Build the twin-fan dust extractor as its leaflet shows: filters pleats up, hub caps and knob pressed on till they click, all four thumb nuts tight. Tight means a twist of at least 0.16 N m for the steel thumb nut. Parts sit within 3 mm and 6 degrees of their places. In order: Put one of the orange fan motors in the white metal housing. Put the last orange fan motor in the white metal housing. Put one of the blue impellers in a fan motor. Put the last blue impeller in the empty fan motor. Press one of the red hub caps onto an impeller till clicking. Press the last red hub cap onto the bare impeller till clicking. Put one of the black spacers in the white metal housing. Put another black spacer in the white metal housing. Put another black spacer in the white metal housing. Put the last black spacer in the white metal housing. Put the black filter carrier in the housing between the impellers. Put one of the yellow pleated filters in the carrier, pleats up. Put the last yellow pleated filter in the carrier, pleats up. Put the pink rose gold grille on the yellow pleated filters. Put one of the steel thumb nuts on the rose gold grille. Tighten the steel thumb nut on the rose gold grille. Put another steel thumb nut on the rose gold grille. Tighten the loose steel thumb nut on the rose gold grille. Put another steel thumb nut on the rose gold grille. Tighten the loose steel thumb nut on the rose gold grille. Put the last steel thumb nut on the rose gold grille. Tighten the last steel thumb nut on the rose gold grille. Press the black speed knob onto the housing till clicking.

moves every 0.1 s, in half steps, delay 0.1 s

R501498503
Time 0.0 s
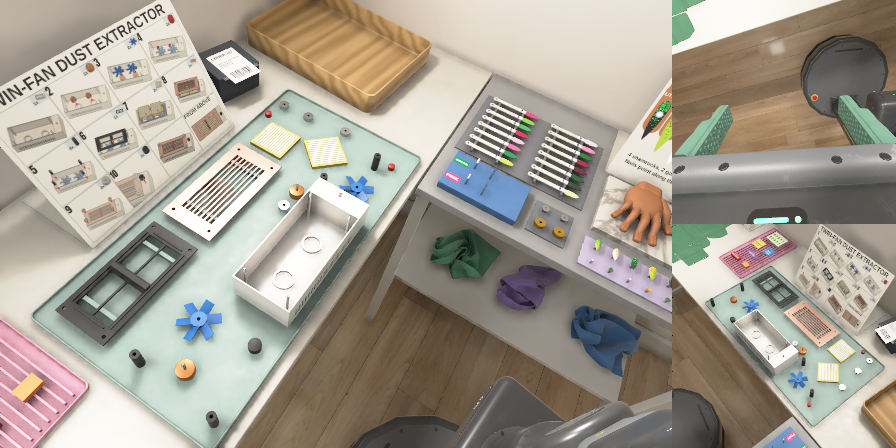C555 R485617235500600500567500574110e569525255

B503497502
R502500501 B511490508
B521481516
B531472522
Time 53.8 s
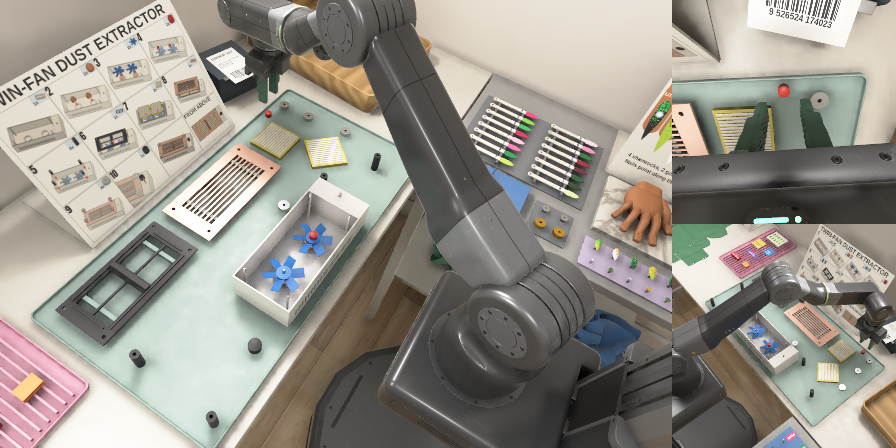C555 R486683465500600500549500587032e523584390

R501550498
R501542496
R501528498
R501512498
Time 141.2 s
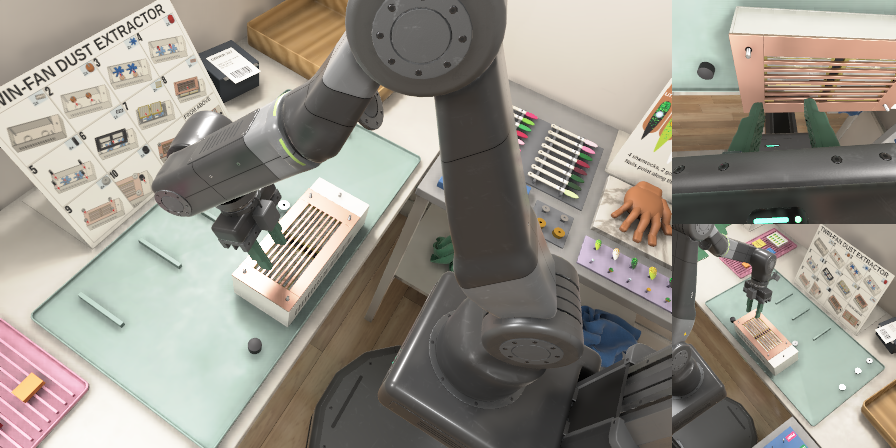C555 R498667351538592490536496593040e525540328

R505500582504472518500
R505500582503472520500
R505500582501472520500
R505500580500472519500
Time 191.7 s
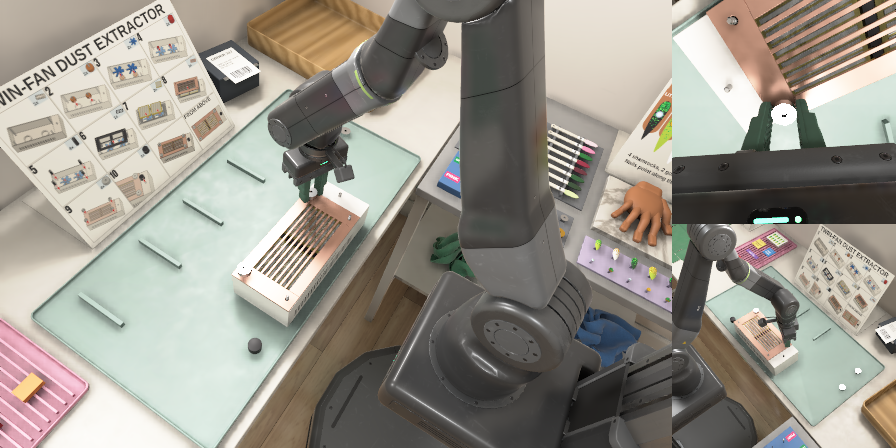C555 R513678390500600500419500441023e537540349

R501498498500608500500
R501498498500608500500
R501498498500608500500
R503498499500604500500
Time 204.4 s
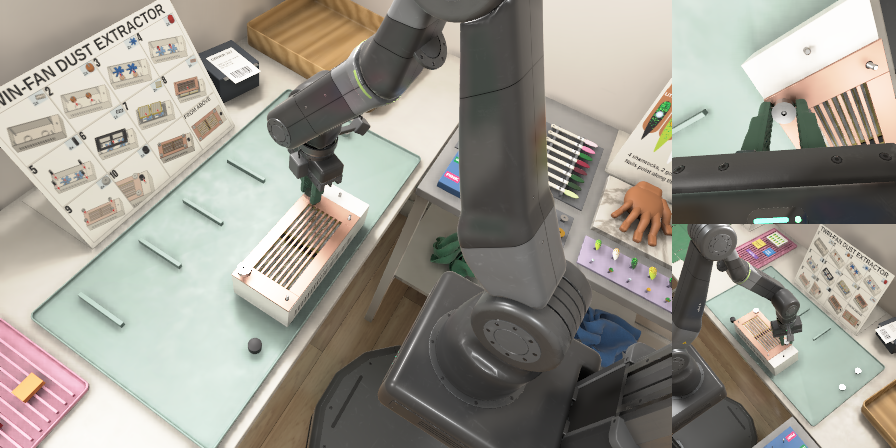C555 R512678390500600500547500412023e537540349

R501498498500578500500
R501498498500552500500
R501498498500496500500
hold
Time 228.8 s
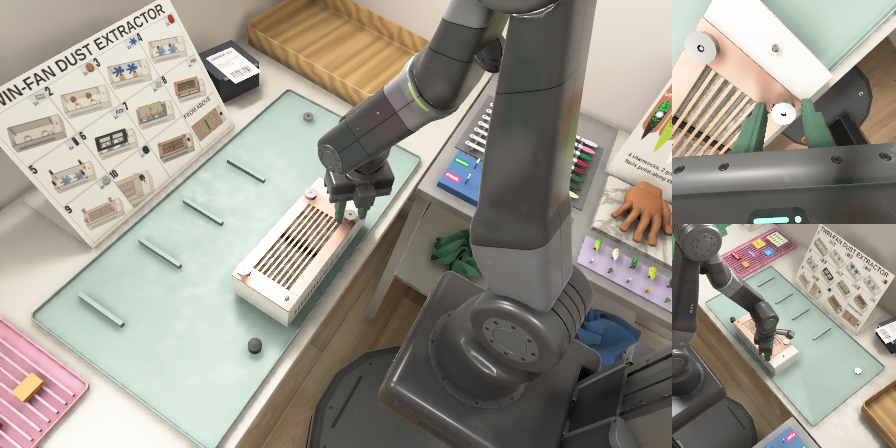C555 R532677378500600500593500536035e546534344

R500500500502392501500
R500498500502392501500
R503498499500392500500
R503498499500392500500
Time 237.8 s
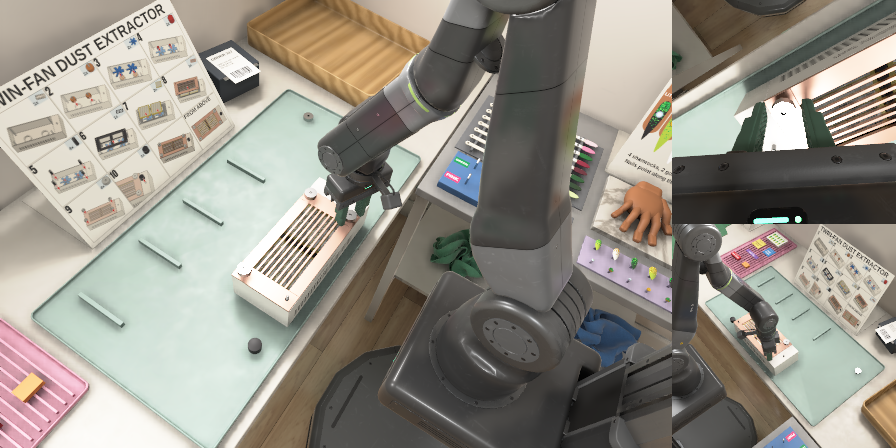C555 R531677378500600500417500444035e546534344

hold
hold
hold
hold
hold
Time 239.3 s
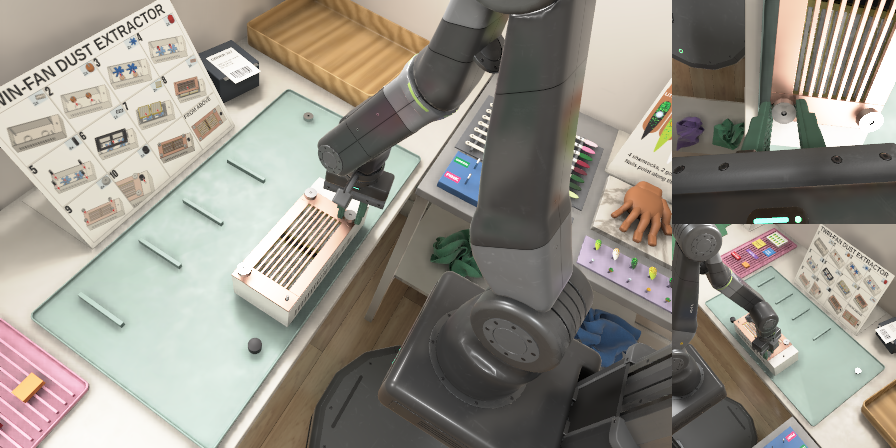C555 R531678378500600500407500537023e546534345

R500498500500536500500
R501500498500498500500
hold
hold
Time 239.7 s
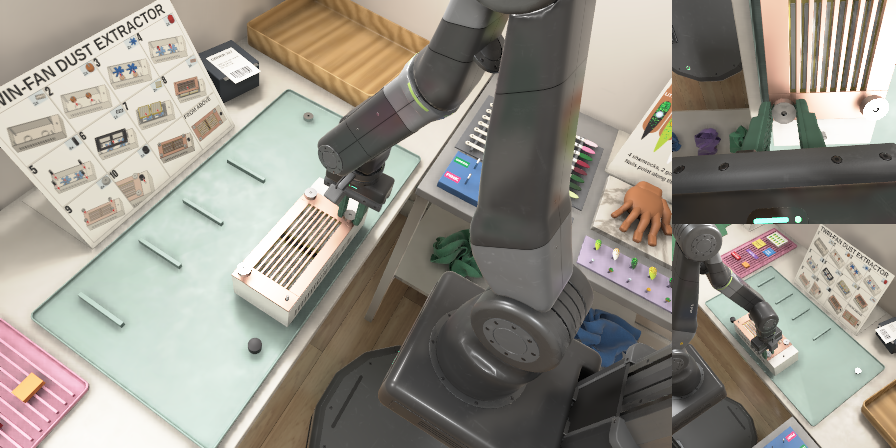C555 R531678378500600500411500546023e546534345

hold
hold
R500500500500544500500
R500500500500586500500
R500500500500602500500
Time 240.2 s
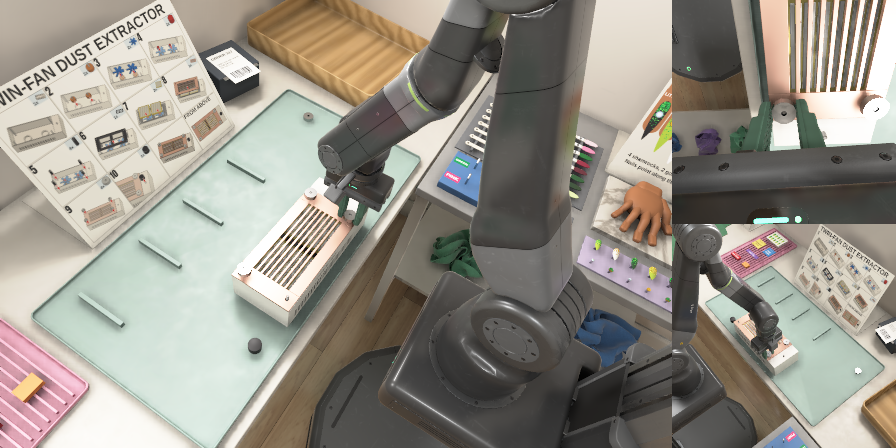C555 R531678378500600500418500557023e546534345

R501500498500604500500
R501500498500604500500
R501500498500602500500
R501498498500602500500
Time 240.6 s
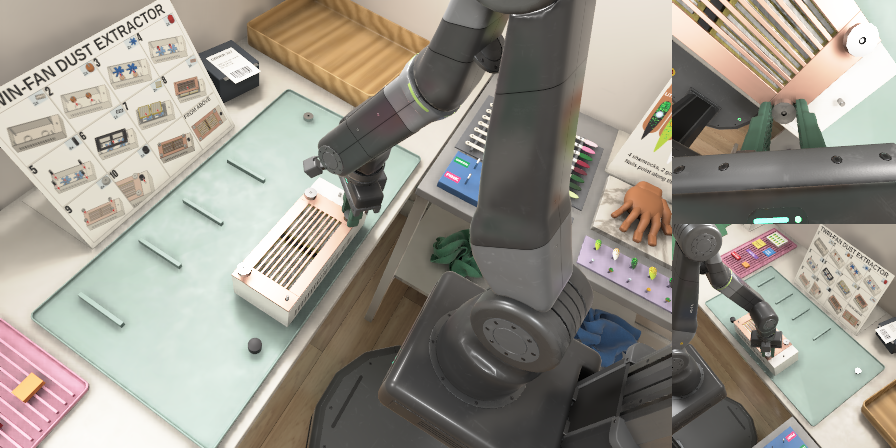C555 R531678378500600500481500598023e546534345

R501498498498604499500
R501498498498604499500
R501498498500604500500
R501498498500604500500
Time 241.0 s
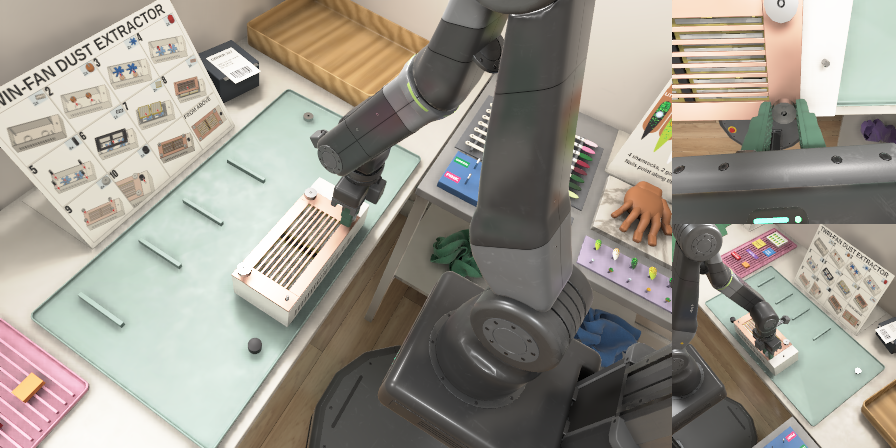C555 R531678378500600500555500583023e546534345

R501498498500604500500
R501498498500604500500
R501498498500604500500
R501498498500604500500
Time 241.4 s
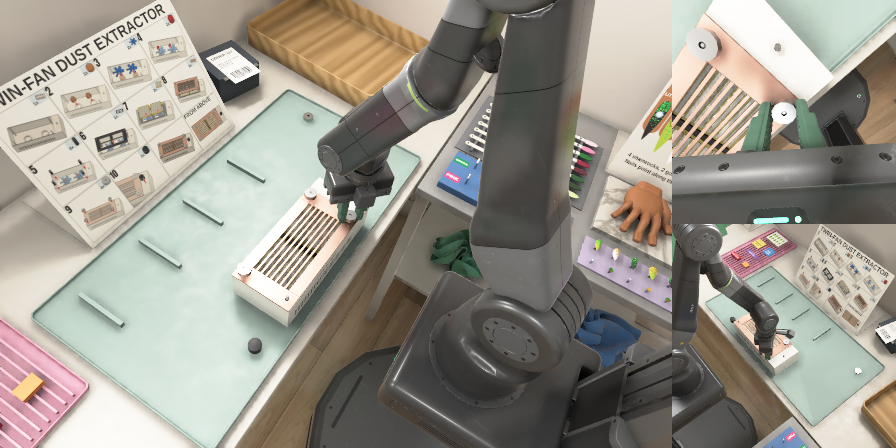C555 R531678378500600500598500519023e546534345

R501498498500602500500
R501498498500602500500
R501498498500604500500
R501498498500604500500
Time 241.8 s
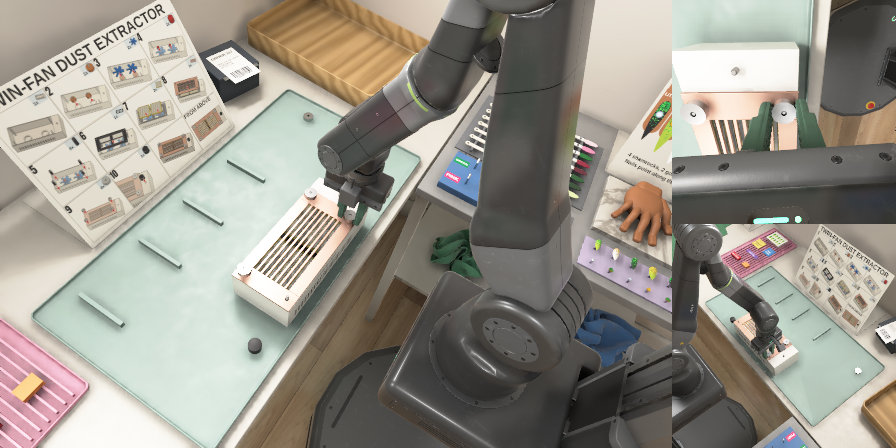C555 R532678378500600500584500445023e546534345

R501498498500604500500
R501498498500604500500
R501498498500604500500
R501498498500604500500
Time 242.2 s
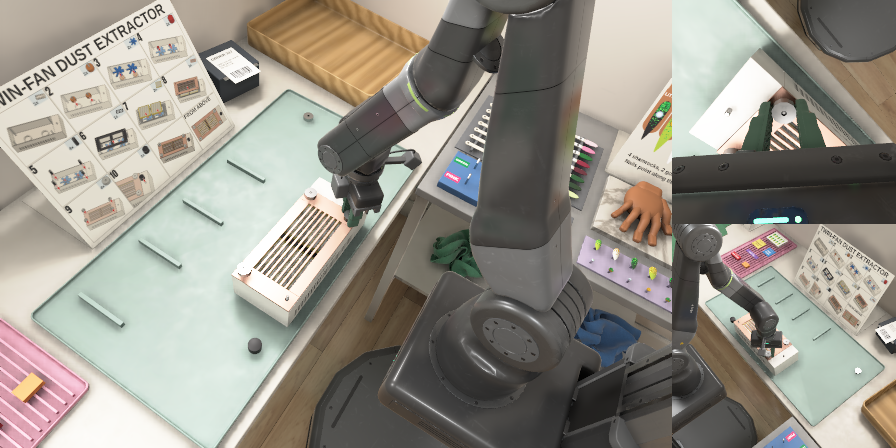C555 R531678378500600500520500402023e546534345

R501498498500596500511
R501498498500560500500
hold
hold
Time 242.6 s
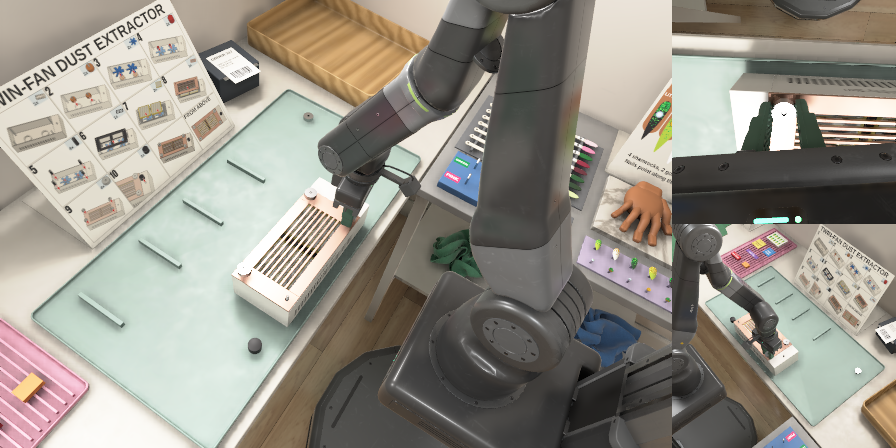C555 R531678378500600500457500410023e546534345

R501498498500500500500
hold
hold
hold
R500500500500454500500
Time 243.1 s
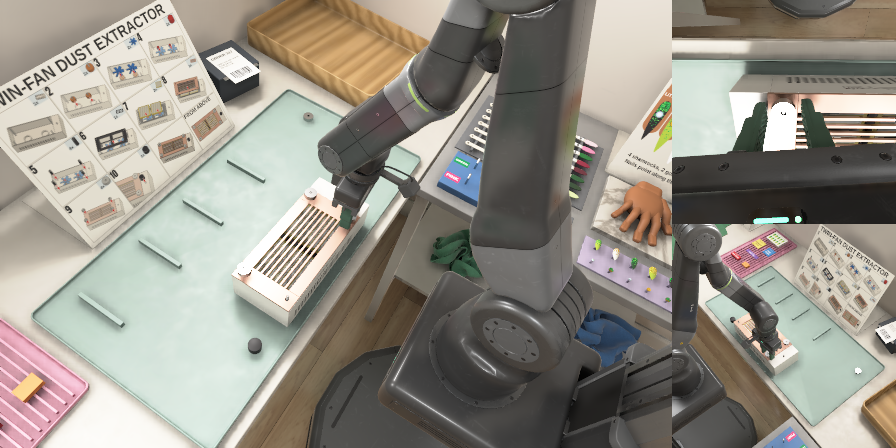C555 R531678378500600500456500410034e546534344

R500500500500408500500
R503500499500392500500
R503498499500392500500
R501498498500392500500
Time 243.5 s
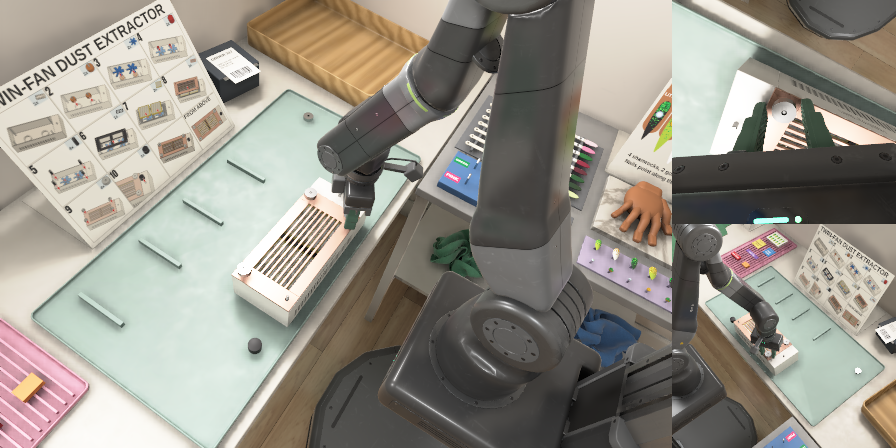C555 R531678378500600500508500400034e546534345

R500498500500392500500
R500500500499390502500
R501500498499390502500
R501500498500392500500
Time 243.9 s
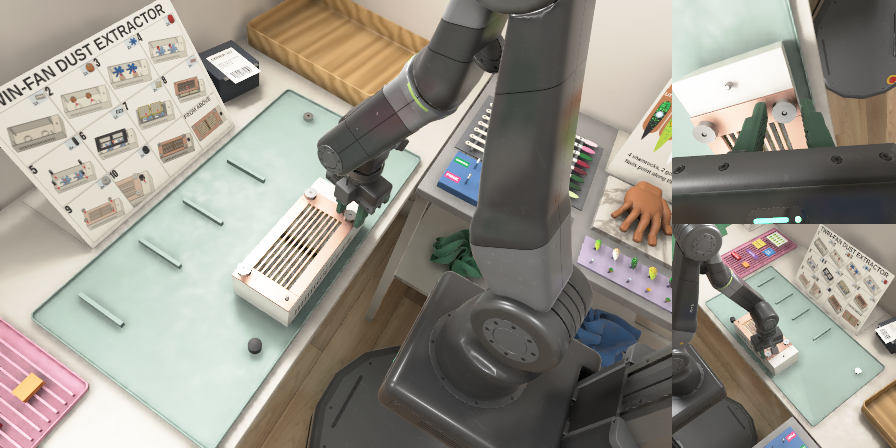C555 R531678378500600500579500438034e546534345

R501498498502392501500
R500498500502392501500
R503498499500392500500
R503500499500390500500
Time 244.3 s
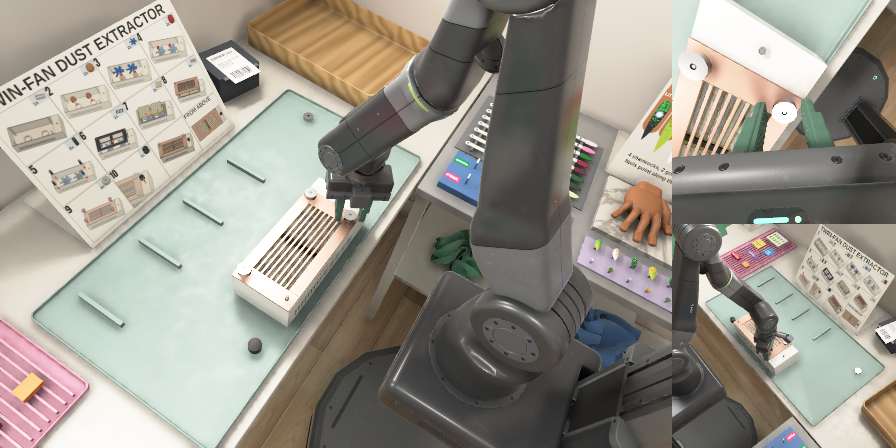C555 R531677378499600500599501515034e546534344

R500500500500390500500
R501500498500392500500
R501500498500392500500
R501498498502390501500
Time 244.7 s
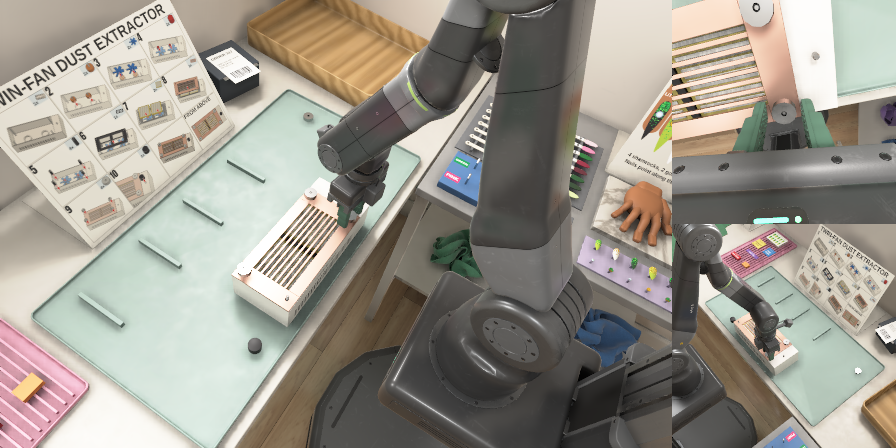C555 R531678378500600499556501583034e546534345

R500498500502390501500
R502498501500392500500
R503500499500392500500
R501500498500392500500
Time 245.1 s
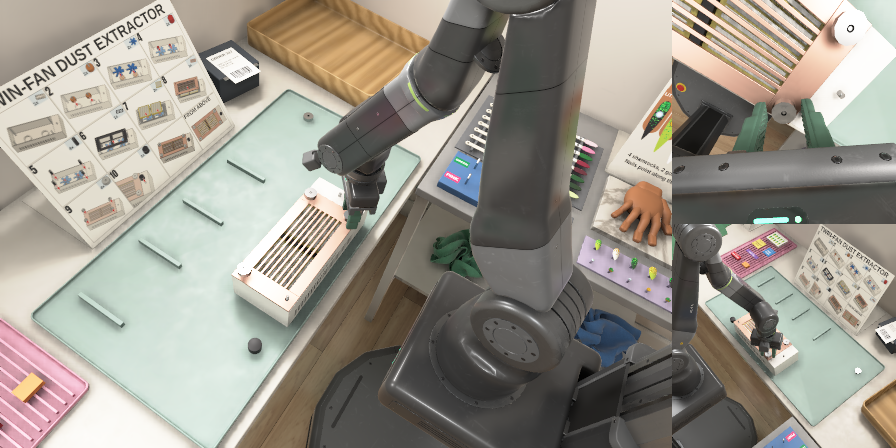C555 R531677378500600500477500597034e546534345

R501500498502392501500
R500500500502390501500
R501498498500390500500
R501498498500392500500
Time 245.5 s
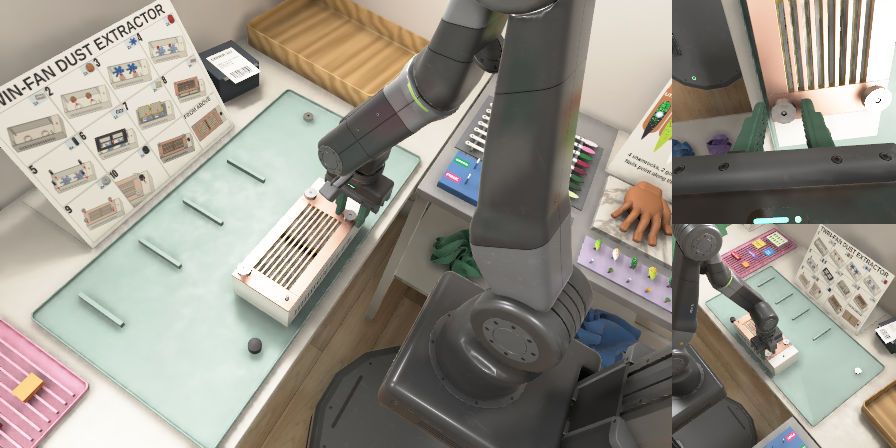C555 R531678378500600500413500549034e546534345

R500498500500392500500
R500500500500392500500
R501500498499398502500
R503500499499436502500
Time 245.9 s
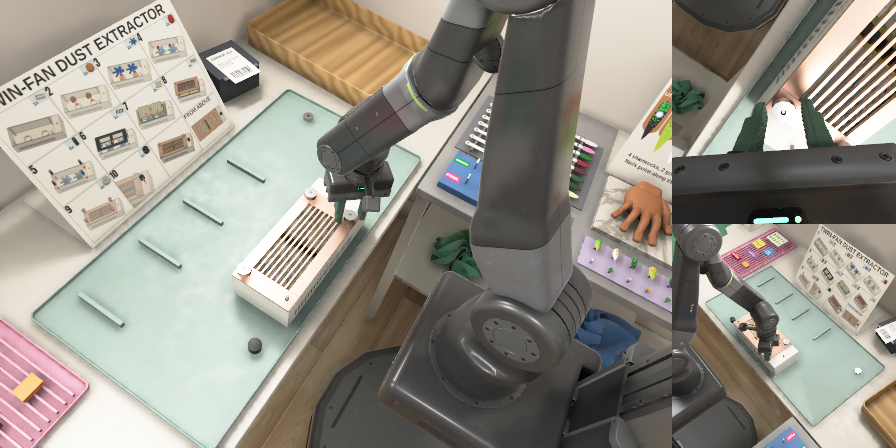C555 R531678378500600500405500470034e546534345

R503498499502478501500
hold
R501498498500500500475
R500500500
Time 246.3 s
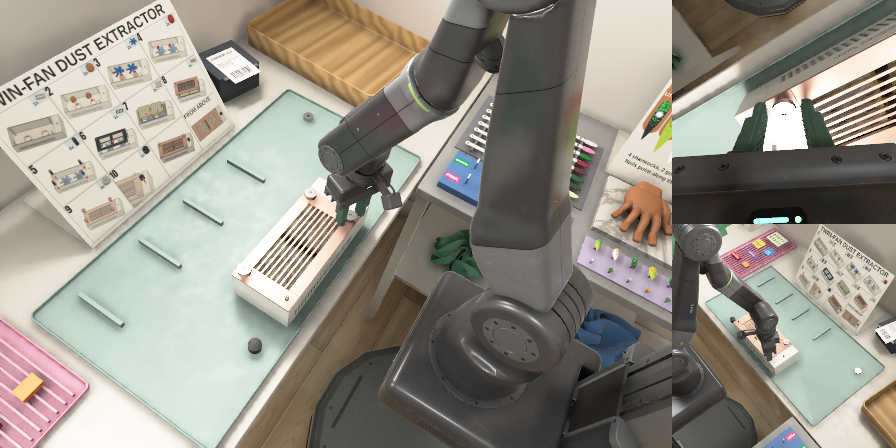C555 R532678378500600500417500444034e546534344

hold
hold
hold
hold
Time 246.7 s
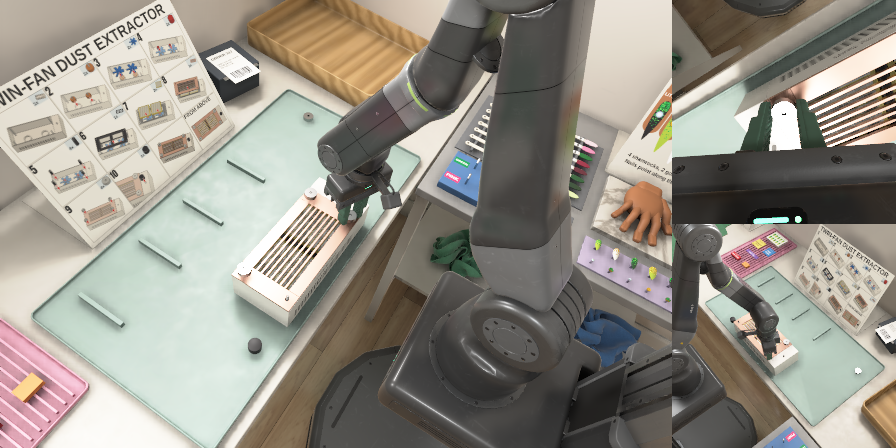C555 R531678379500600500417500444024e546534345

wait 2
R501498498500546500500
R501498498500594500500
R501498498500610500500
R501498498500608500500
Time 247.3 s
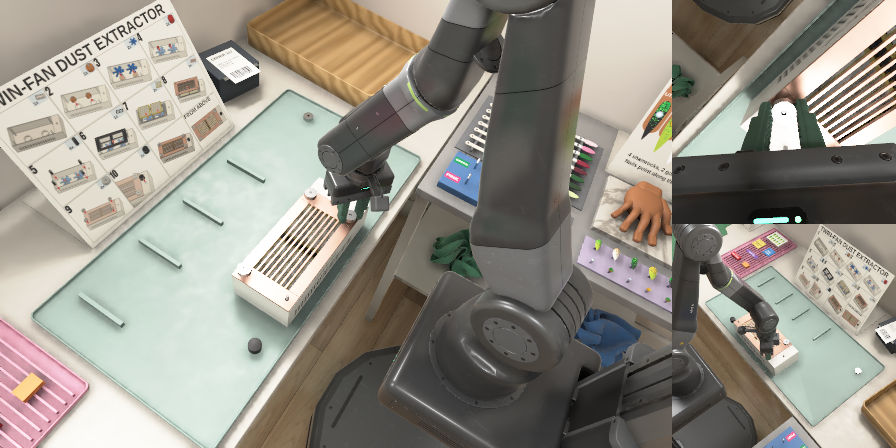C555 R531678379500600500403500475024e546534345

R501498498500610500500
R501498498500610500500
R501498498500610500500
R501498498498610499500
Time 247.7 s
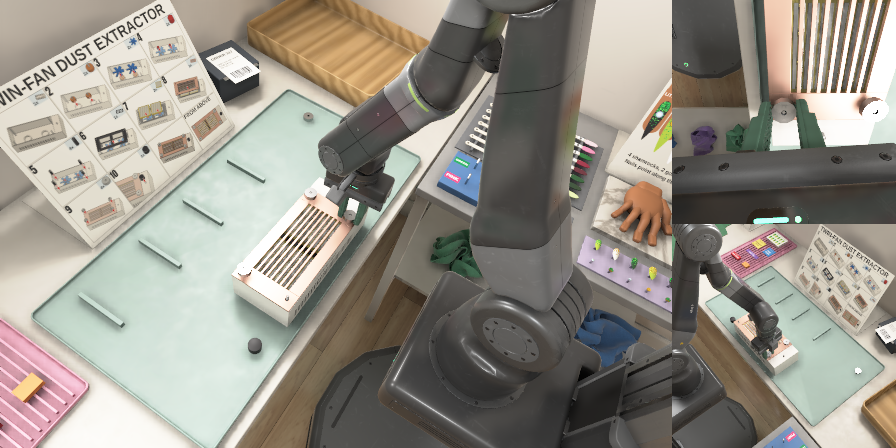C555 R532678379500600500416500555024e546534345

R501498498498610499500
R501498498500610500500
R501498498500610500500
R500498500500606500500
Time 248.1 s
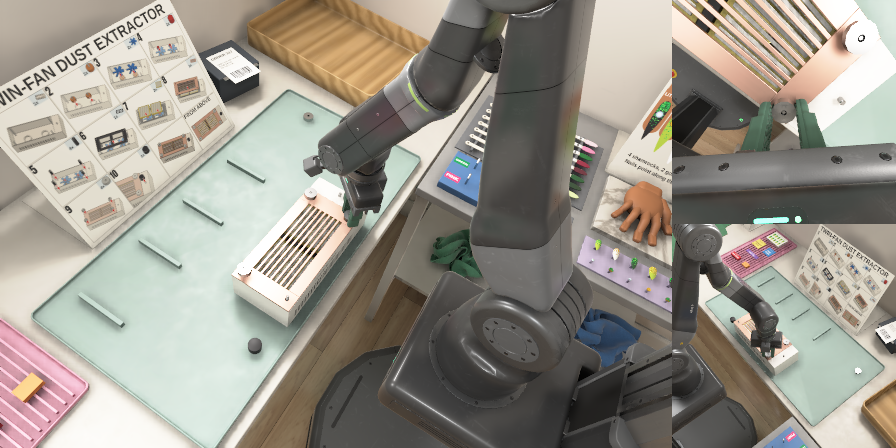C555 R532678378500600500484500599024e546534345

R500498500500580500500
R501500498500486500500
R503500499500458500500
hold
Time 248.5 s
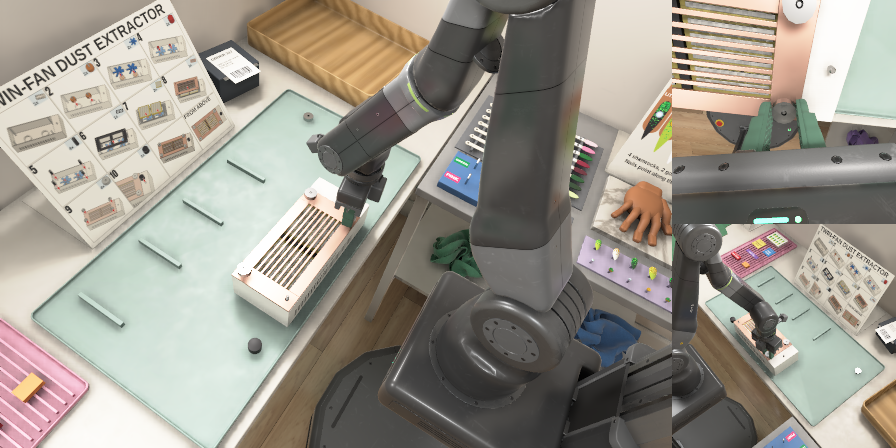C555 R531678378500600500525500597023e546534345

hold
hold
R503500499500518500500
R503500499500538500500
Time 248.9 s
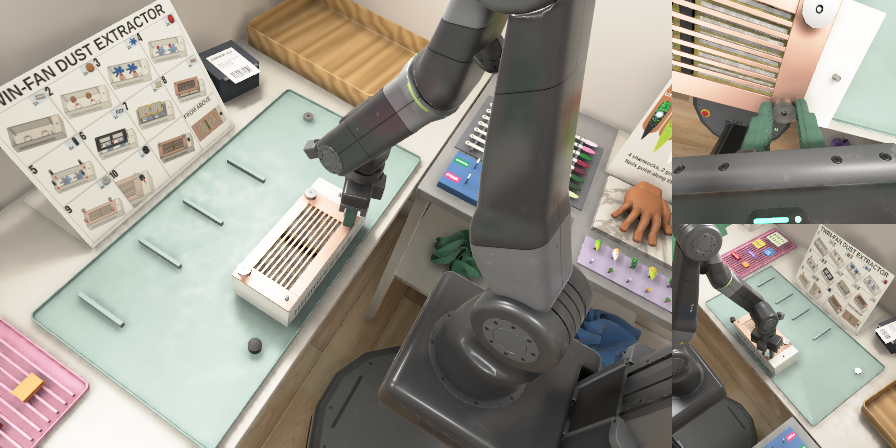C555 R532678378500600500520500598023e546534345

R501500498500546500500
R500500500500542500513
R500500500500528500500
hold
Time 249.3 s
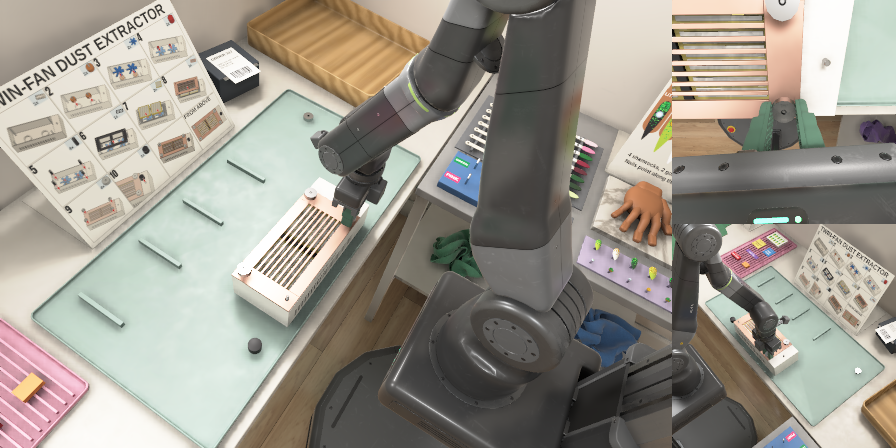C555 R532678378500600500548500588022e546534345

hold
hold
hold
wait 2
R501478498500498500500
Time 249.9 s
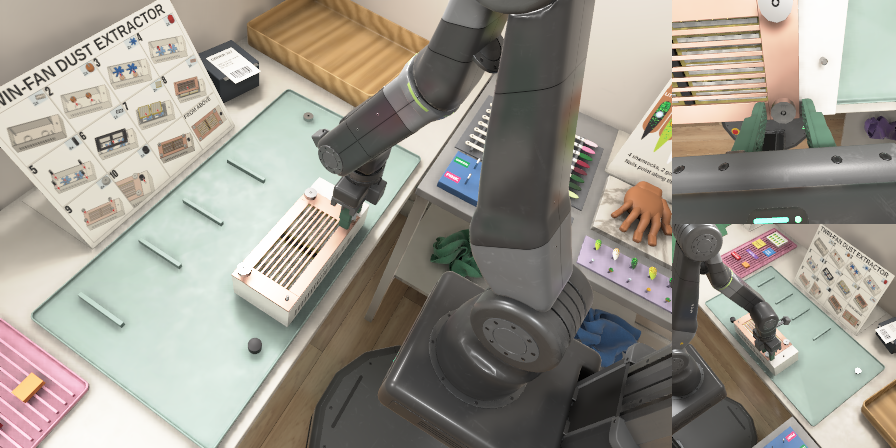C555 R532678378500600500550500586036e546534345

R499456502500492500505
R494450521500480500500
R491458543500470500500
R486478563500466500500
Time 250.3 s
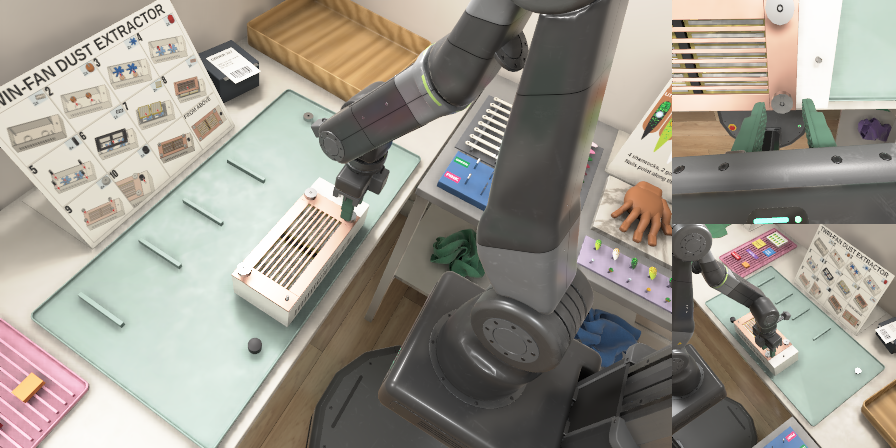C555 R531670380500600500544500590041e551531341

R482496574500466500500
R478506579500466500500
R480508580502464501500
R480508580502464501500
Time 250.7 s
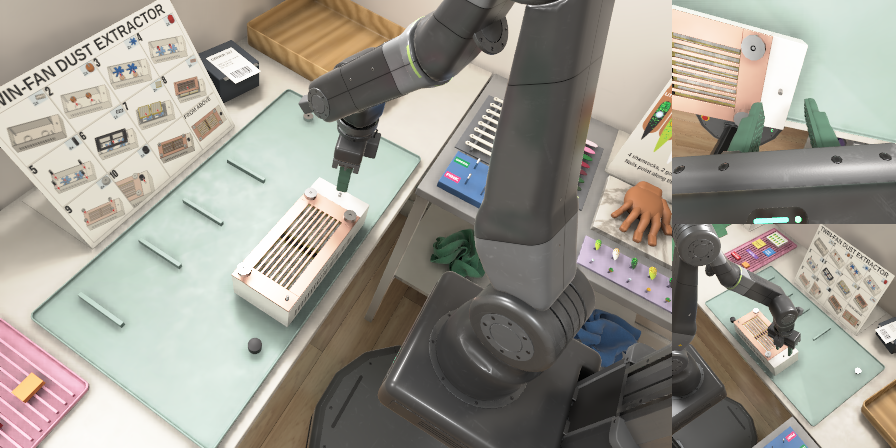C555 R527668396500600499519501598041e550534348

R481508578503466499500
R481510578503466499500
R481512578500464500500
R481514578500464500500
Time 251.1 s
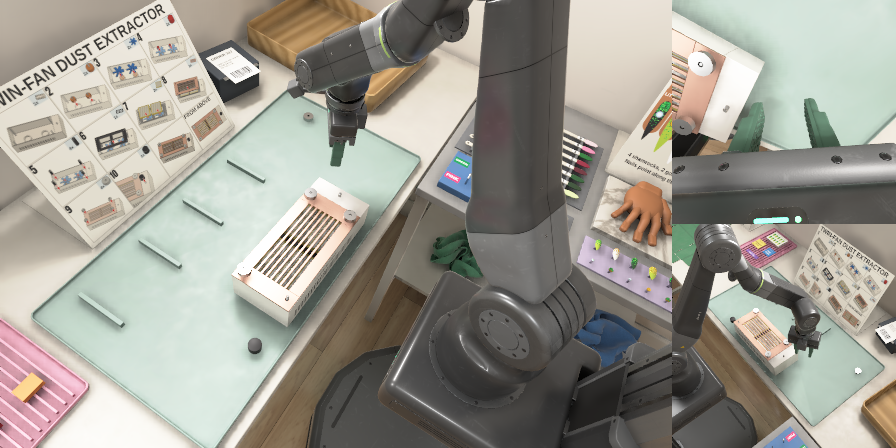C555 R523670413500600500492500600041e546540359

R481516576502466501500
R481516576502466501500
R481514576502466501500
R481516576502466501500
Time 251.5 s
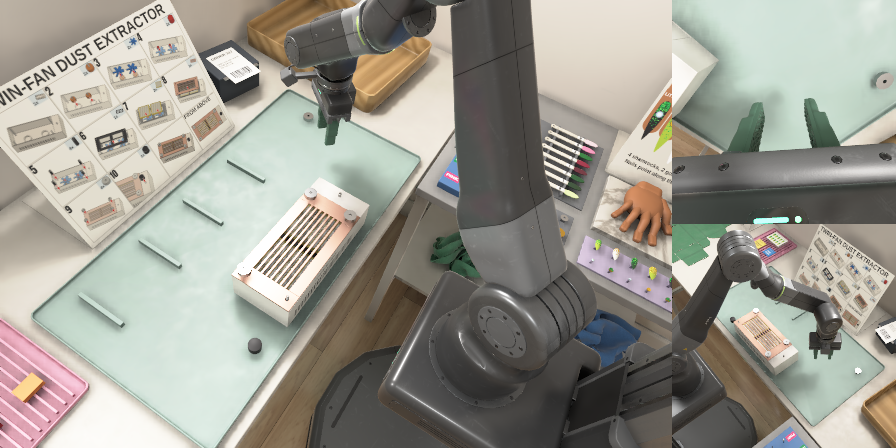C555 R519674431500600500466500594041e542549371

R479516575502464501500
R481516576500464500500
R481516576500466500500
R481514570502466501500
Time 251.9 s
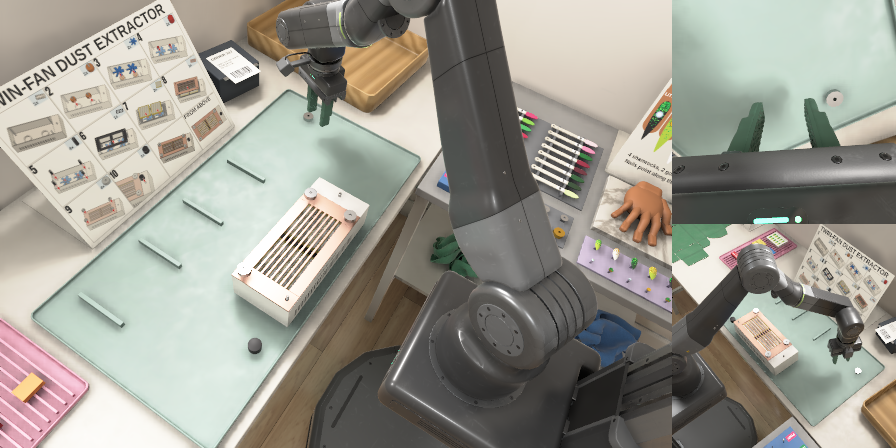C555 R514678448500600500442500582041e538560381

R484512562502466501500
R489508549502466501500
R492506535502468501500
R495502515502480501500
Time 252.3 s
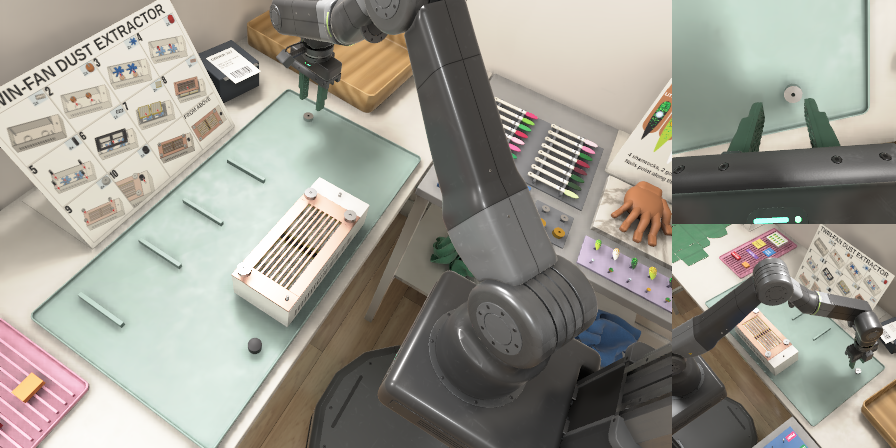C555 R511681462500600500423500564041e536570389

hold
hold
R501498498500500500500
hold
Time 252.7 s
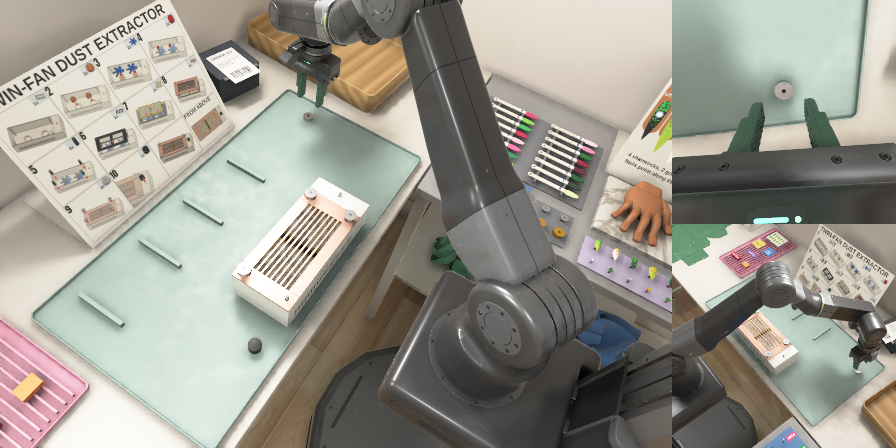C555 R510682465500600500418500557041e536572391

R501498498
hold
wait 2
R501496496
hold
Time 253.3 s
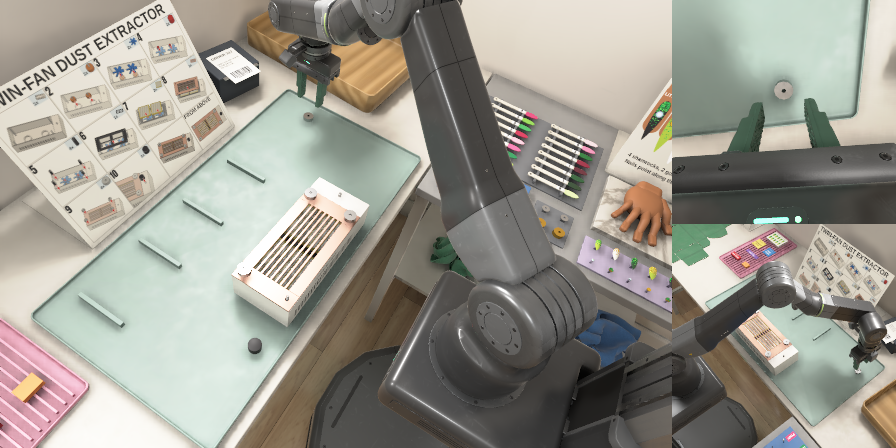C555 R510682465500600500418500557041e536572391

hold
hold
R499516497
R499536497
R499552497
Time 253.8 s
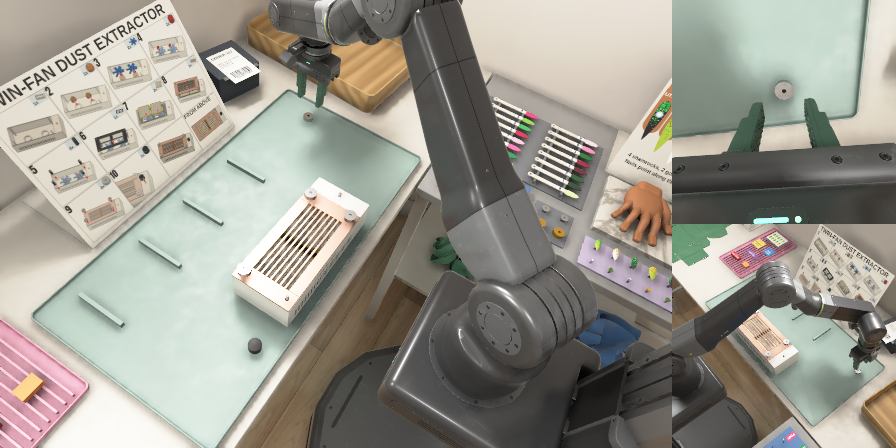C555 R510683464500600500418500557041e536573391

R501552498
R501542498
R501528498
R501512498
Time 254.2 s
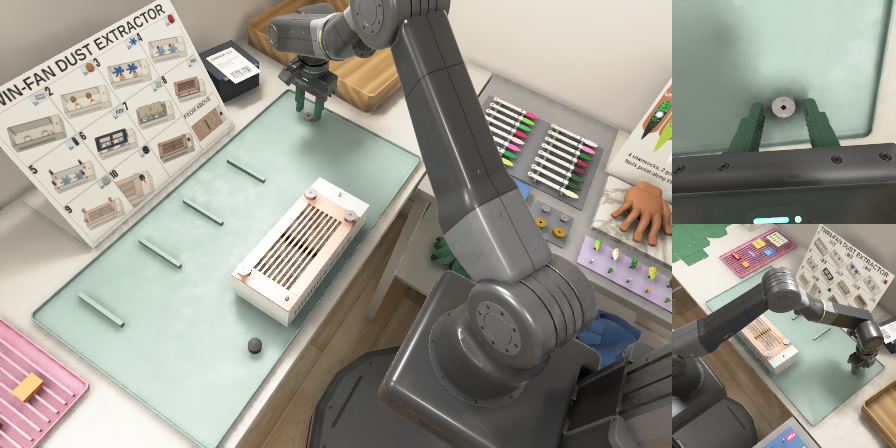C555 R510694465500600500418500557041e534579394

hold
hold
R501498498500500500468
hold
hold
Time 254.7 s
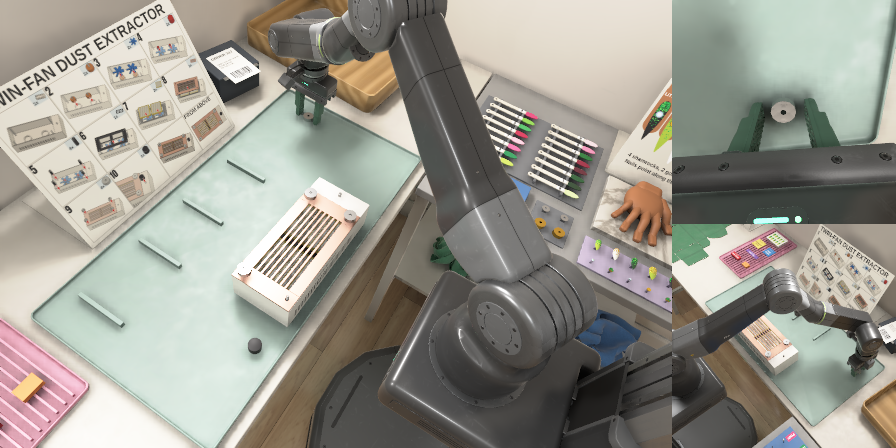C555 R510696465500600500418500557041e533580395

hold
hold
hold
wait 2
R499478496500496500500
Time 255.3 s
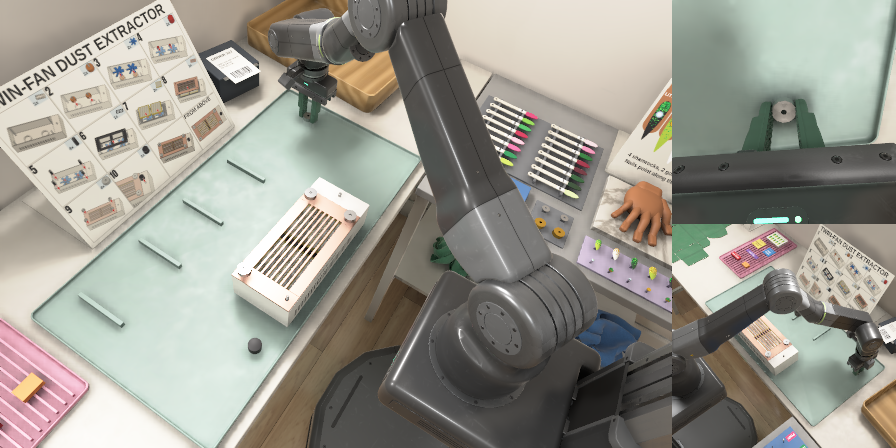C555 R510696465500600500418500557022e533580395

R499460491500490500500
R500452470502482501500
R499454444500474500500
R497456420500468500500
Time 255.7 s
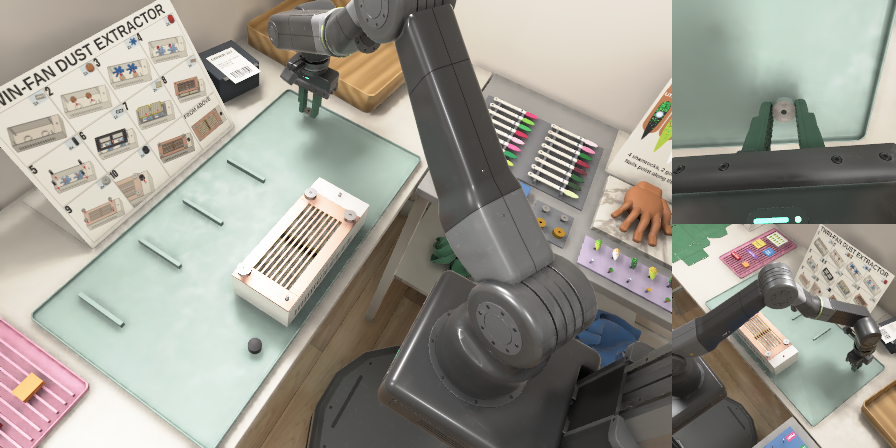C555 R510688460500600501412500548022e534575391

R498462406500468500500
R498464399500468500500
R498464397498468499500
R496464397498468499500
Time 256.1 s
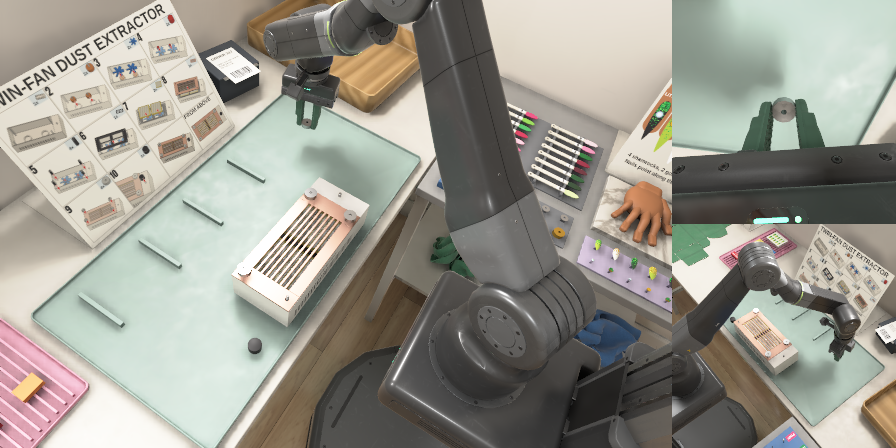C555 R509680440500600501403500525022e535560379

R496462399500470500500
R496462399500470500500
R496466397498468499500
R496472397498468499500
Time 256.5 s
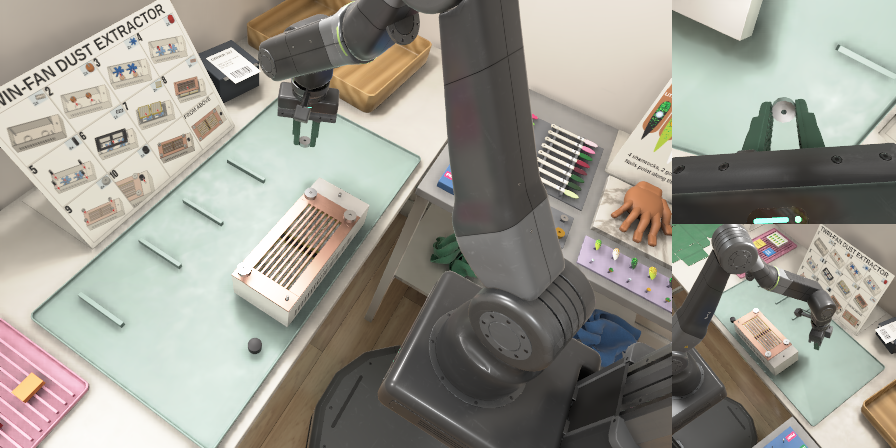C555 R508672418500600501400500502022e537547364

R496480397500468500500
R498488393500468500500
R498494393498468499500
R498496393498470499500
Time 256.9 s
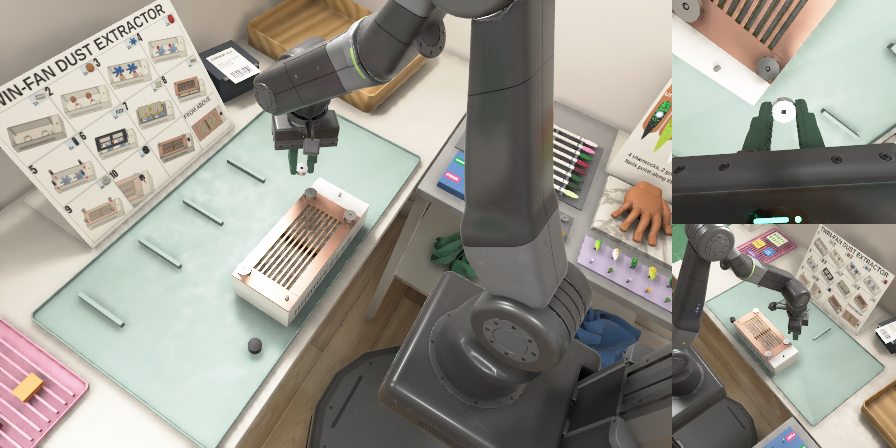C555 R507669395500600501403500477022e539538349

R496494392500470500500
R496494392499468502500
R497494395497468501500
R497496395498468499500
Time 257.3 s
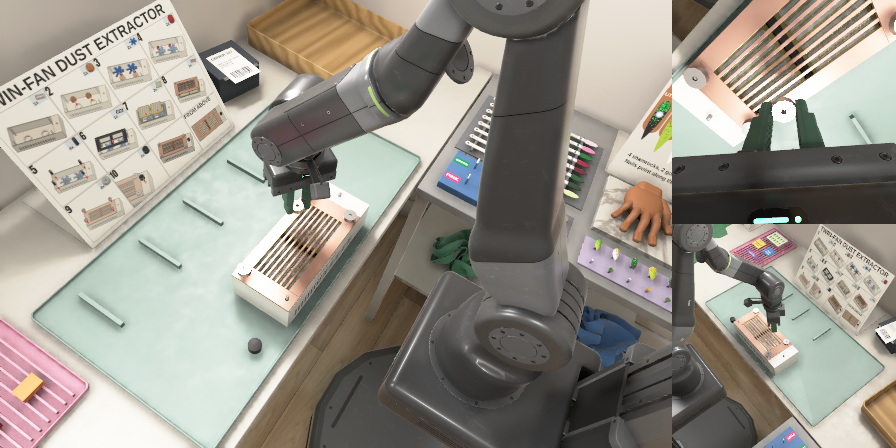C555 R506668372500600501411500455022e542533336

R497496395500470500500
R496496397500470500500
R497496401497468501500
R497496414497468501500
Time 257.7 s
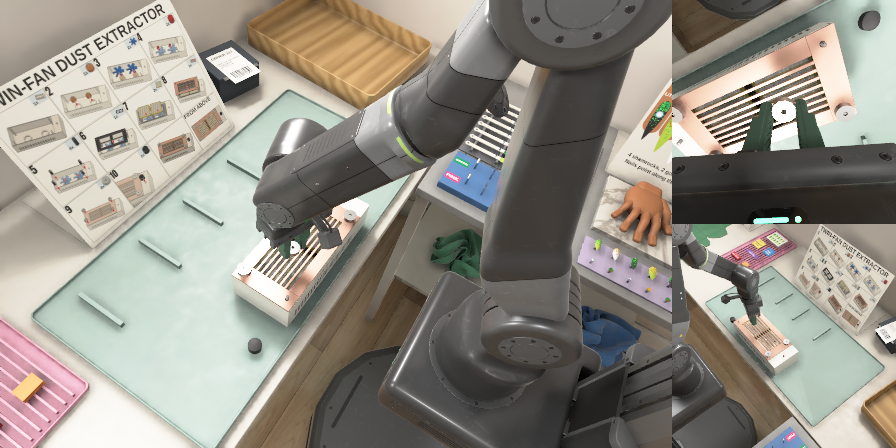C555 R505667350500600502424501435022e544530323

R497496431498468499500
R497496450498468499500
R498498465497472501500
R500500483499482502500
